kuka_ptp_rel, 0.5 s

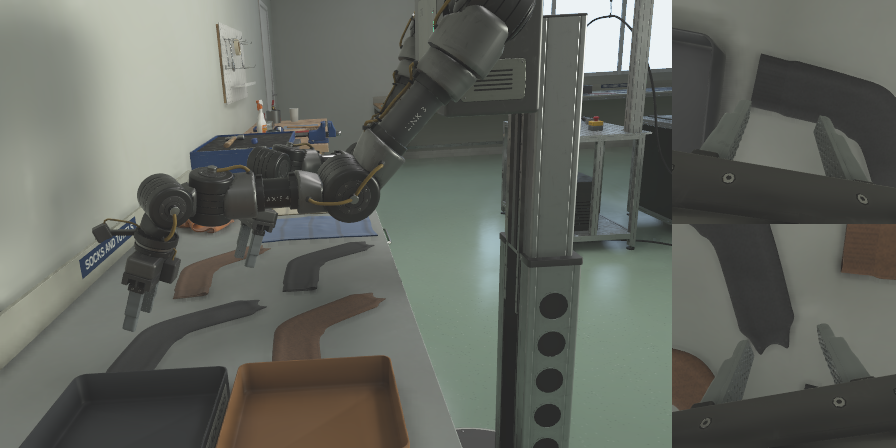R joints 26 -9 -32 78 -32 -84 40, 546 45 927, 32 15 -94, 44 -90 0, 63. L joints 36 -2 13 64 23 -78 -37, 685 334 933, 35 -1 -94, -4 -100 0, 63. Torso joints 916. Base. Camera 338 1214 1321, 0 -96 -27, -100 1 -5

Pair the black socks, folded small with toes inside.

R: PTP_REL {A1 6.13, A2 -1.77, A3 -4.31, A4 -9.60, A5 -3.64, A6 5.29, A7 5.92}
R: GRIP(59.5)
L: PTP_REL {A1 4.87, A2 0.17, A3 1.79, A4 -10.23, A5 -2.15, A6 5.65, A7 1.44}
L: GRIP(60.2)
